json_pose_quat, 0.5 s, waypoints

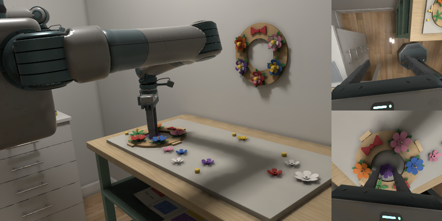R 548 37 29, 0 0 -100, -76 -65 0, 48. L 353 475 274, 0 0 -100, 0 -100 0, 128. Base. Camera -174 -881 401, 64 73 -23, 74 -67 -9
{"right": {"position": [0.548, 0.037, 0.029], "rotation": [0.001, 0.907, -0.421, -0.002], "gripper": 0.048}, "left": {"position": [0.353, 0.475, 0.274], "rotation": [0.001, 1.000, 0.000, -0.001], "gripper": 0.128}, "base": [0.000, 0.000, 0.000]}

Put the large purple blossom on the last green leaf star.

{"right": {"position": [0.536, 0.061, 0.084], "rotation": [0.002, 0.937, -0.348, -0.002], "gripper": 0.043}, "left": {"position": [0.353, 0.474, 0.274]}, "base": [0.000, -0.001, 0.000]}
